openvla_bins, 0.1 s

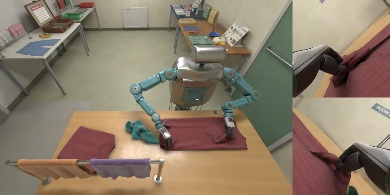R 170 353 990, 24 94 26, 35 17 -92, 0, tips 15 44 122, 20 56 125, 4 56 123. L 624 289 1025, -5 97 22, 9 -22 97, 0, tips 16 -43 122, 20 -59 125, 4 -56 124. Base. Camera 1793, -1 -70 -72

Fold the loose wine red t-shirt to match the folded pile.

127 128 129 127 124 124 0 128 128 128 128 128 128 128 128 128 128 129 131 128 129 129 0 128 128 128 128 128 128 128 128 128 128 128 128
